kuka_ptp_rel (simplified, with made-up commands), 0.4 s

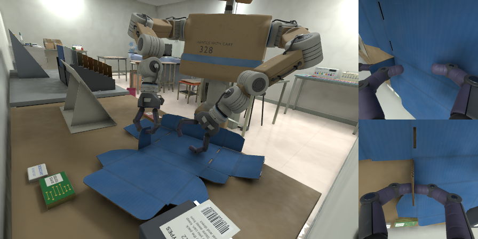R joints 89 9 -112 63 -53 -1 67, 534 -125 53, 28 13 -95, 14 97 18, 0, tips 0 -15 130, 0 -1 128. L joints 81 10 -118 67 -21 12 61, 480 -3 29, 14 -61 -78, 9 79 -61, 44, tips 0 29 129, 0 -32 130. Torso joints 521. Base. Camera 1021 177 352, -87 -33 -38, -38 92 8

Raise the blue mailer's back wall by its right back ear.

R: PTP_REL {A1 -0.19, A2 1.03, A3 3.08, A4 8.61, A5 -4.35, A6 -5.13, A7 9.38}
L: PTP_REL {A1 0.02, A2 0.05, A3 0.01, A4 0.12, A5 0.00, A6 -0.08, A7 0.01}
L: GRIP(52.0)
